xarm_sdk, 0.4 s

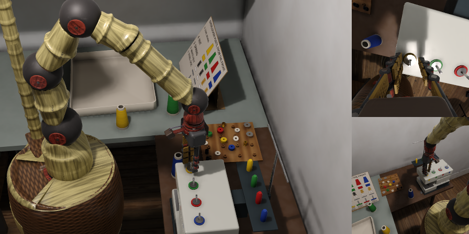R 395 -211 253, -1 1 -100, -8 -100 -1, 36. Base. Camera -168 -1185 1521, 33 65 -69, 89 -46 0
arm.set_servo_cartesian([394.7, -211.4, 253.0, -179.5, 0.3, -4.9])
arm.set_gripper_position(233)
base.move(0.0, 0.0, 0.0)

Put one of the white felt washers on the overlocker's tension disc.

arm.set_servo_cartesian([437.4, -195.4, 299.4, -179.5, 0.3, -4.9])
arm.set_gripper_position(175)
base.move(0.1, 0.0, 0.0)
